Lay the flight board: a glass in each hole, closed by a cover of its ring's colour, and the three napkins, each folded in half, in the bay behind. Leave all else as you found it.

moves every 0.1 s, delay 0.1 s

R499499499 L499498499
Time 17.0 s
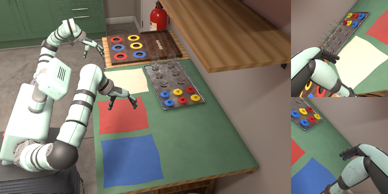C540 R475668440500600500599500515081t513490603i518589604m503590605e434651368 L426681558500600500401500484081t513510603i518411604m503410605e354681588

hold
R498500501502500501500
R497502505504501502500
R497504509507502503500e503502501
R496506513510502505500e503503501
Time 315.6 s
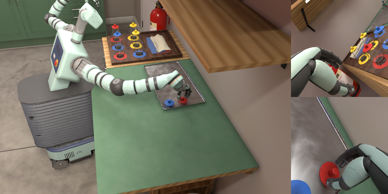C540 R550723516500600500579500562037t513514605i518564606m503564605e463696506 L402675726541591491412542520052t513493605i518429606m504428606e315697723

R499500501
hold
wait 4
R497498501
hold
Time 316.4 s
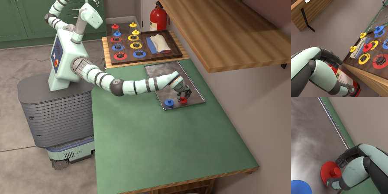C540 R551723516500600501579500562037t513514605i518564606m503564605e463696506 L402675726541591491412542520052t513493605i518429606m504428606e315697723

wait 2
Rt500502500i500498500
Rt500506499i500495499m500498499
Rt500503500i500497500m500498500
Rt500503500i500498500m500499500
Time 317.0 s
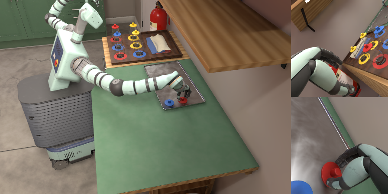C540 R550723516500600501579500562032t513518604i518561605m503563605e463696506 L402675726541591491412542520052t513493605i518429606m504428606e315697723

Rt500506499i500496499m500498500
Rt500501500i500499500m501500500
Rt500504500i500497500m500498500
Rt500500501i500500501
Ri500498500m500496500
Rt500502500i500498500m500499500
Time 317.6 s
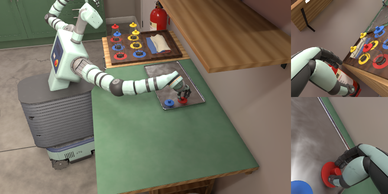C540 R550723516500600501579500562025t513522605i517558605m503561605e463696506 L402675726541591491412542520052t513493605i518429606m504428606e315697723

Rt500507498i500494499m500498500
Rt500505500i500495500m500496500
Ri500495500
Rt500502500i500496500m500496500
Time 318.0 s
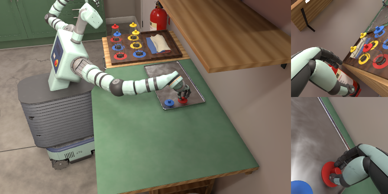C540 R550723516500600501579500562016t513526604i517553605m503557605e463696506 L402675726541591491412542520052t513493605i518429606m504428606e315697723

Rt500504500i500495500m500496500
Ri500495500m500496500
Rt500499500i500501500m500495500
Rm500495501
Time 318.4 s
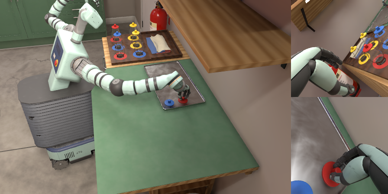C540 R550723516500600501579500562011t513528605i518550606m503552605e463696506 L402675726541591491412542520052t513493605i518429606m504428606e315697723

Rt500502499i500497499m500501500
Rt500508498i500494499m500500499
Rt500509498i500493499
Rt501509498m500498499
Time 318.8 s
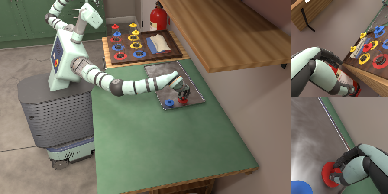C540 R550723516500600501579500562010t512528604i518549606m503552605e463696506 L402675726541591491412542520052t513493605i518429606m504428606e315697723

hold
Ri499494498
hold
hold
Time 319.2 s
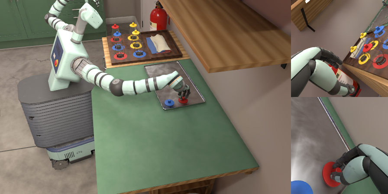C540 R550723516500600501579500562009t512529604i518548606m503552605e463696506 L402675726541591491412542520052t513493605i518429606m504428606e315697723

R498493499
R498486499
R498480501
R496476504
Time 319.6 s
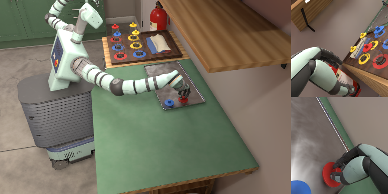C540 R550719516500600501579500562009t512529604i518548606m503552605e464695507 L402675726541591491412542520052t513493605i518429606m504428606e315697723

R491474509
R486473514
R480474521m501497499
R475477528500499500500t502509497i500493497
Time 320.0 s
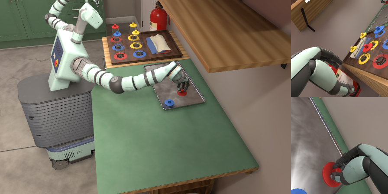C540 R546708521500600500579500561009t512529604i518548606m503552605e460689504 L402675726541591491412542520052t513493605i518429606m504428606e315697723

R473481532500497500500t502510497m500496498
R472484533501496500500i499493497
R472486534501494500500
R471488535501493500500
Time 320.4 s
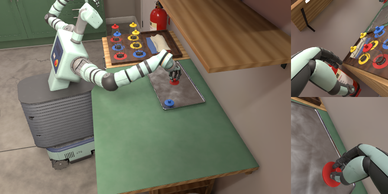C540 R535701535500600499576500565008t513529604i518547605m503551605e451680501 L402675726541591491412542520052t513493605i518429606m504428606e315697723

R471490535501492500500
R471491535501490501500
R471491535501490501500
R472492535501490500500
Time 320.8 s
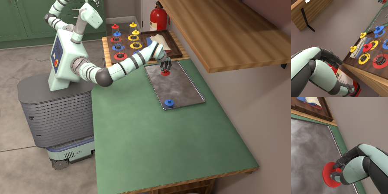C540 R523697551500600499567500574008t513529604i517548605m503551605e447676501 L402675726541591491412542520052t513493605i518429606m504428606e315697723

R471492535501489500500
R471493535501488500500
R471494535501488500500e521520505
R471494535501488501500e525522508
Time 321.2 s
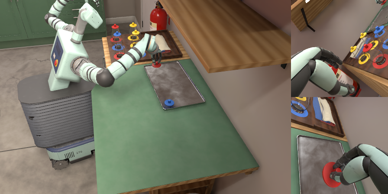C540 R511694567500600499554500584008t513529604i517547605m503551605e452680501 L402675726541591491412542520052t513493605i518429606m504428606e315697723

R471493535501488501500e528521513
R470493535500488500500e528517517
R470493535500488500500
R470493534501488501500
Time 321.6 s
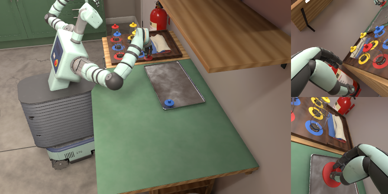C540 R499692583501600499538501592008t513529604i517547605m503551605e463687508 L402675726541591491412542520052t513493605i518429606m504428606e315697723

R470493533501487501500
R469493532501485500500
R469494532501484500500
R469494532501484501500
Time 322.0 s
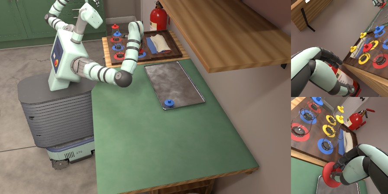C540 R486689598501600500518500598008t513529604i517547605m503551605e473688519 L402675726541591491412542520052t513493605i518429606m504428606e315697723

R469495532500485501500t500510497m501497499
R469496531500488500500
R470496529501491500500
R472497527501493500500
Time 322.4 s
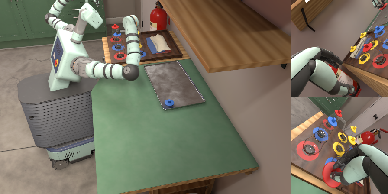C540 R472688612500600499497501600008t512529604i517547605m503551605e480687533 L402675726541591491412542520052t513493605i518429606m504428606e315697723

R474499525501495501500
R477499522501497501500
R479499518501498500500
R481500516t501508498i500494498m500497499
